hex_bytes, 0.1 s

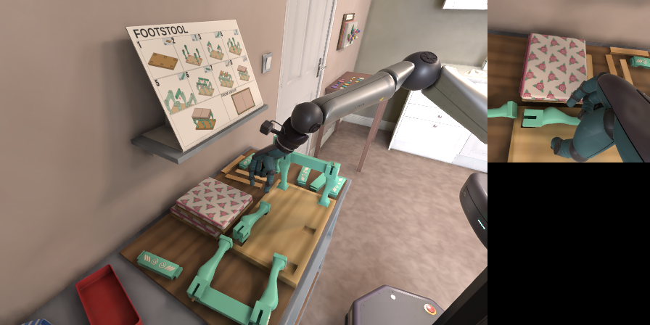R 52 445 558, -14 91 -40, -57 25 78, 32, tips 15 14 124, 15 79 125, 6 43 75, -10 40 67, -22 39 60. Base. Camera 659, 1 55 84, 100 -1 0

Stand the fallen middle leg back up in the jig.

8548118E27CC7EA72EA8F800800800800800800800800800800800800800800800800800800
